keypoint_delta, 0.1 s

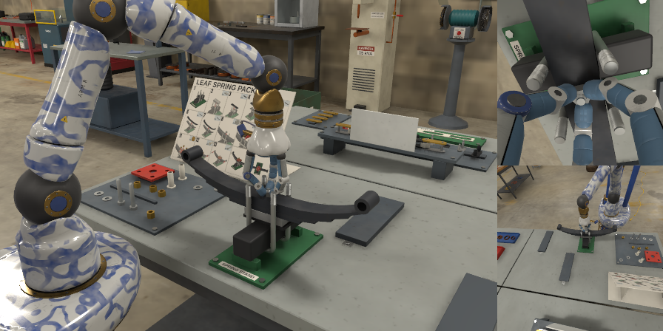R 37 424 904, 0 100 -1, 99 0 16, 10, tips 0 -13 145, 14 4 146, -8 9 144. Base. Camera 1441, -1 38 93, 100 2 0

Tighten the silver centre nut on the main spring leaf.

R500499501466500502534500499t500535472i456481455m536473458 B500500500
